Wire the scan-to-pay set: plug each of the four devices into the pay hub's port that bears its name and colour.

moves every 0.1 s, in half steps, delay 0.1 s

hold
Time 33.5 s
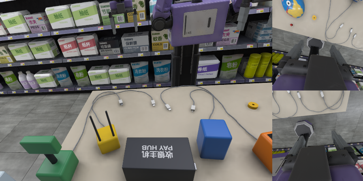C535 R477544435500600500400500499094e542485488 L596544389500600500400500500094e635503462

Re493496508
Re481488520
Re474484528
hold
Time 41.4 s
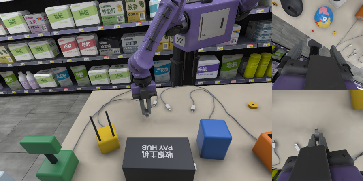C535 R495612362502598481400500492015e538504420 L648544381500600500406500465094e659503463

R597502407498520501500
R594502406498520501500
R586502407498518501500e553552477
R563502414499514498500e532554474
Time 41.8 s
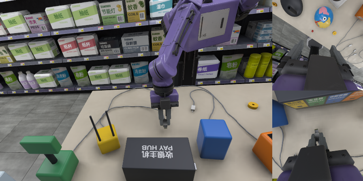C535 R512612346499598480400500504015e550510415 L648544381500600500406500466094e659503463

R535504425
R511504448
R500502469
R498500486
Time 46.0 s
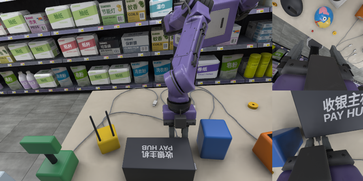C535 R518613327498598481400500509029e550524408 L648544381500600500406500465094e659503463

R498472510
R495450531500504500500
R490440558500508500500e527436538
R483452593500514500500e535426550
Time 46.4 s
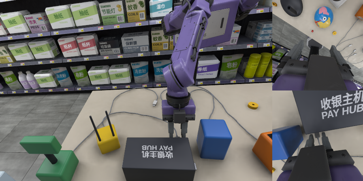C535 R517608330498598480400500510029e551521409 L648544381500600500406500466094e659503463

R475476619500520500500e535428554
R469496635500524500500e530434557
R467504638502524499500e524440555
R467504638502524499500
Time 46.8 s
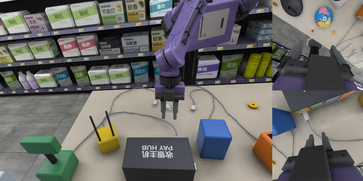C535 R513603350496598480402500521029e557508419 L649544381500600500406500465094e659503463

R467506638502524499500
R469510637500522500500
R469516635501520502500e499462543
R475524614503514501500e492472530
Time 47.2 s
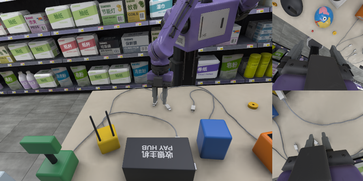C535 R508605373493598480406501535029e558498428 L648544381500600500406500466094e659503463

R481528589e485482516
R488524554e481490507
R492516530e487494502
Re496498500
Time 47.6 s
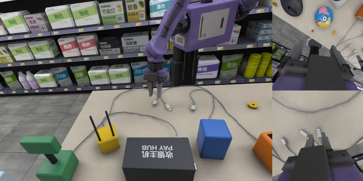C535 R505609388492598481408500539029e556494432 L648544381500600500406500465094e659503463

R499502507
hold
hold
hold
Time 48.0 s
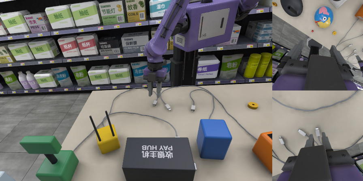C535 R504609389492598482408500539029e555494433 L648544381500600500406500465094e659503463

R501514502
R502528504
R503550505
R502558504e461516470
R501550502e465516474
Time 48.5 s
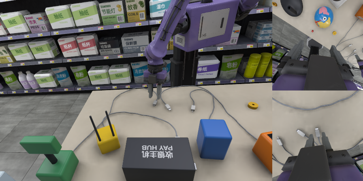C535 R505613390492598482408500539029e552495431 L648544381500600500406500465094e659503463

R501534502e476512483
Re488504493
hold
hold
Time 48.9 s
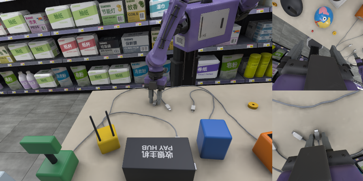C535 R505621390492598482408500539029e547497427 L648544381500600500406500466094e659503463

R500500500500500500471
hold
hold
hold
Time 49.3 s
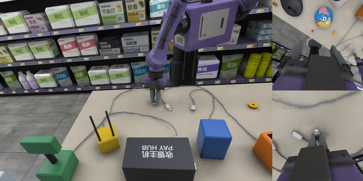C535 R505621390492598482408500539015e547497427 L648544381500600500406500466094e659503463

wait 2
R501488497
R500472491
R501444479
R501426462500496500500
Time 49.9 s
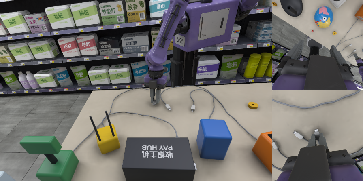C535 R505618389492598482408500539015e549496427 L648544381500600500406500466094e659503463

R505436429500490500500e542508504
R506460397500482500500e520526477
R508490374500476500500e500544453
R506504366500474500500e485550445
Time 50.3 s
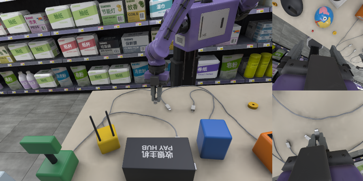C535 R506608376493598482405500533015e556497429 L649543381500600500406500465094e659503463

R508508365497474499500e477554442
R507508368497474499500
R506508370497476499500
R505512378498478501500
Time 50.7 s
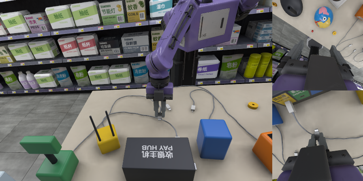C535 R507609353497598481401500517015e553506419 L648544381500600500406500466094e659503463

R502516394498486501500
R498518419497492499500
R497514448
R498508472
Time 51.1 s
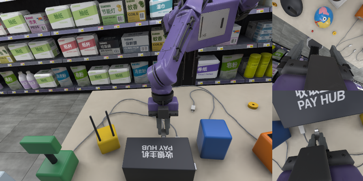C535 R507612335498598481400500509015e547518411 L648544381500600500406500466094e659503463

R499504489
R500502496
hold
hold
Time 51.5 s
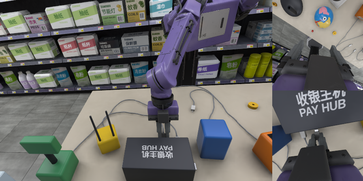C535 R507613333499598480400500509015e545521409 L648544381500600500406500465094e659503463

hold
hold
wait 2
R499498498
R500498496
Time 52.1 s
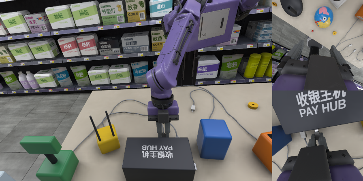C535 R507613333499598480400500509015e545521409 L648544381500600500406500466094e659503463

R499498494
R498500492
R499500489
R499500489498498501500
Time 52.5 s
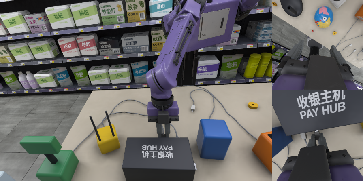C535 R507613332499598480400500509015e544521409 L648544381500600500406500466094e659503463

R500500487
R499500485
R499498479498500501500
R499500474e499518494
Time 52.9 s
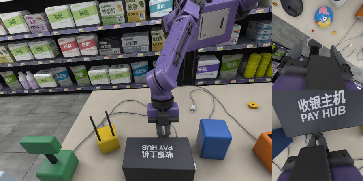C535 R506613331498598480400500508015e543523408 L648543381500600500406500466094e659503463

R498500468494502501500
R497500466491502500500
R497500466489502501500
hold
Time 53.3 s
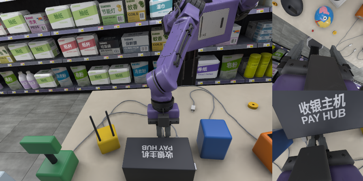C535 R506613329499598481400500508015e543526407 L649543382500600500406500466094e659503463

R498500481494500501500
R497500490496500502500
R498500496498500501500
R501500502
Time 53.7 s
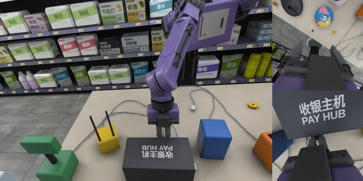C535 R506613329498598480400500508015e543525407 L648543381500600500406500466094e659503463

R501500502500500500500
hold
hold
hold
R503500501500500500514
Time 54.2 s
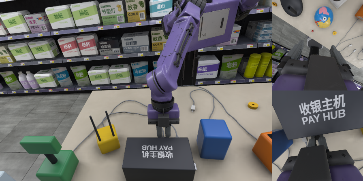C535 R506613329498598480400500508015e544524407 L648544381500600500406500465094e659503463

hold
hold
hold
hold
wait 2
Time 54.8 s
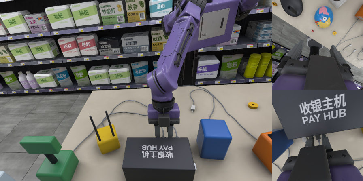C535 R506613329498598480400500508029e544524407 L648544381500600500406500465094e659503463

R501488502
R501476506
R503454521500496500500
R508442539500492500500
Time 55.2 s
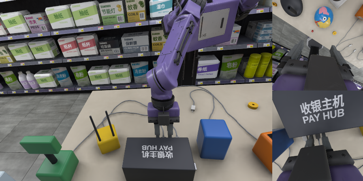C535 R506610330498598480400500509029e544523408 L648544381500600500406500466094e659503463

R514450571500484500500e530426543
R523472598500476500500e534422552
R528494618500470500500e530424559
R530504623502468499500e521426561
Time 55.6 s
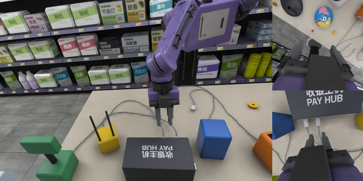C535 R509603342500598479400500498029e548511414 L648544381500600500406500466094e659503463

R529506624502468499500e513432563
R528506622502468499500
R529512619502470499500
R527520611502476499500
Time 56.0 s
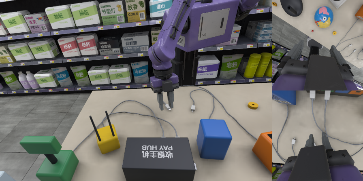C535 R514604363504598480402500479029e551499425 L648544381500600500406500466094e659503463

R522526592503484501500
R515528568
R511522541
R506514522
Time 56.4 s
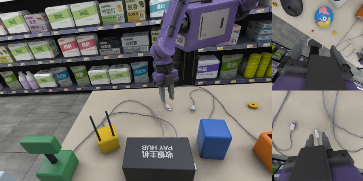C535 R518608378506598481405500470029e550492433 L648544381500600500406500466094e659503463

R503506510
hold
hold
hold
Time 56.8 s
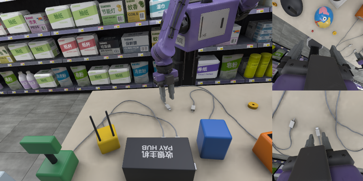C535 R518609380506598481405500470029e549492434 L648544381500600500406500465094e659503463

hold
R501514502e498506492
R501528502e490512483
R502548504e475518472
R499558503e466522466
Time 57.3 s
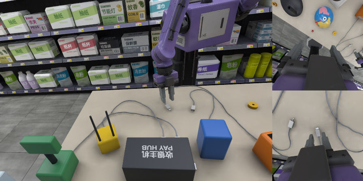C535 R519612381506598481405500470029e548492433 L649544381500600500406500465094e659503463

R498552501e468520471
R498534501e479514479
R500514500e489506492
Re496502497
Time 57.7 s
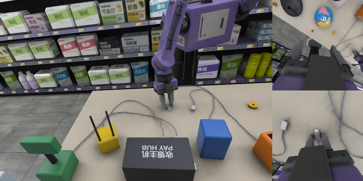C535 R518620381506598481405500470029e543496428 L648544381500600500406500466094e659503463

hold
R501500502499498498471
R500500500
hold
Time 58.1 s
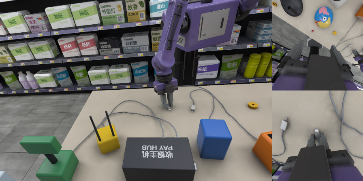C535 R518621381506598481405500470015e543496427 L649544381500600500406500465094e659503463

hold
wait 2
R499488498
R495470494
R488440484500502500500e538484524
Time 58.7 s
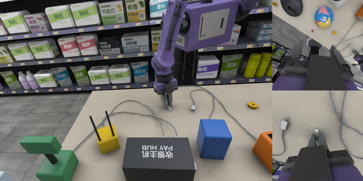C535 R518620381507598481405500469015e542496427 L648544381500600500406500466094e659503463

R477422471500506500500
R456430446501514502500
R433458421501522502500
R415488401500528500500
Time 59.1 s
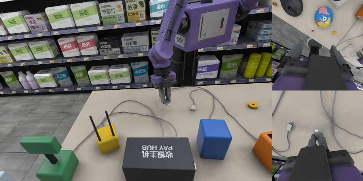C535 R515609376506598481404500473015e548494431 L649544381500600500406500466094e659503463

R407506394500530500500e464562431
R405510395498532501500e460570431
R408510396498532501500e459578433
R415510397496532502500
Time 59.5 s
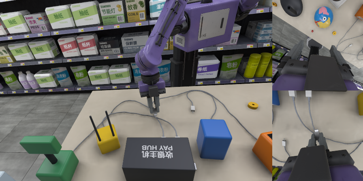C535 R499608359503598481401501490015e543503420 L648544381500600500406500466094e659503463

R421512400498528501500
R441518411498520501500
R464522426498512501500
R485520450
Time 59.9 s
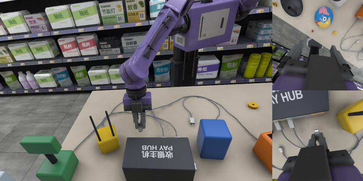C535 R486610342499598481400500507015e534518410 L648544381500600500406500465094e659503463

R497512470
hold
R502502495
hold
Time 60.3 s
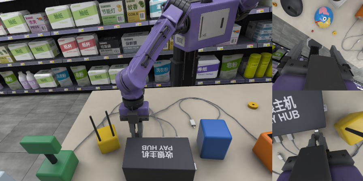C535 R484613335498598481400500509015e530525407 L648544381500600500406500466094e659503463

hold
hold
hold
hold
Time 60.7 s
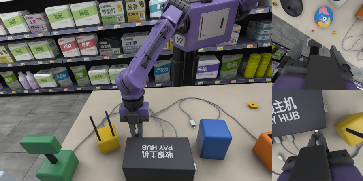C535 R484613335498598480400500509015e530525407 L648544381500600500406500466094e659503463

hold
R499498498
R500498496
R499498494
R501500493
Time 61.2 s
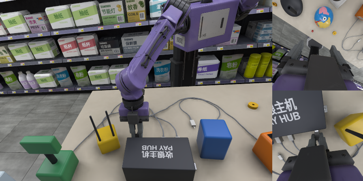C535 R483613334498598480400500509015e530525407 L648544381500600500406500466094e659503463

R500500491
R499500489
R498500486497500499500
R497500484
